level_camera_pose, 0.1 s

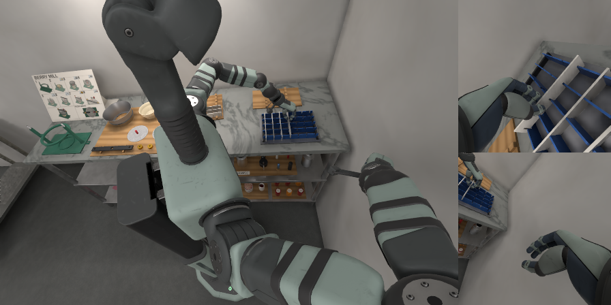R 317 560 293, 11 99 13, 63 -17 75, 14, tips 13 26 105, 20 53 106, 5 52 106, -9 34 55. L 203 806 773, 3 100 0, -99 3 13, 0, tips 12 -33 105, 20 -46 105, 5 -45 106, -8 -34 53. Base. Camera 862, -11 81 58, 99 13 0
R579640323511599513563483575014t500500500i500500500m500500500r500500500 L551701443503600500401503513000t500500500i500500500m500500500r500500500 B500500500

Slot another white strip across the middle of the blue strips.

Rt499500500m500499500r500500499 L551703443503600500401503513001t500497499i500502499m500502499
